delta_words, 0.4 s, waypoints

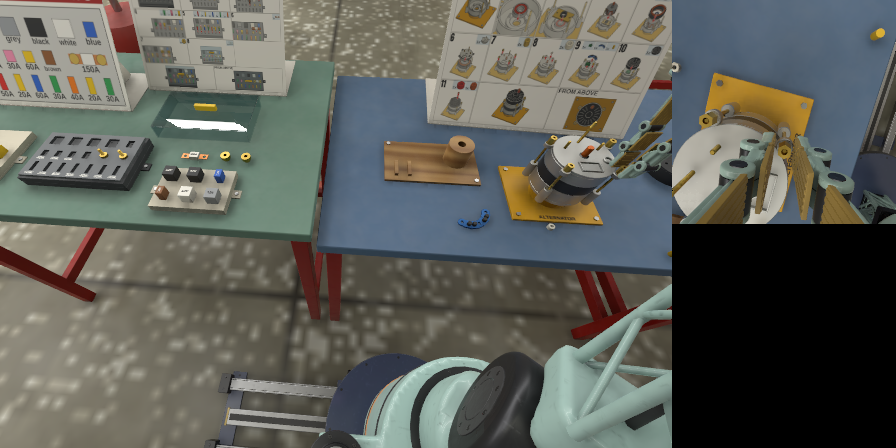R 612 467 439, 0 100 0, 5 0 -100, 20. Base. Camera 1443, 0 85 53, 100 0 0

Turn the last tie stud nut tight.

R right 0 cw 1 close 12
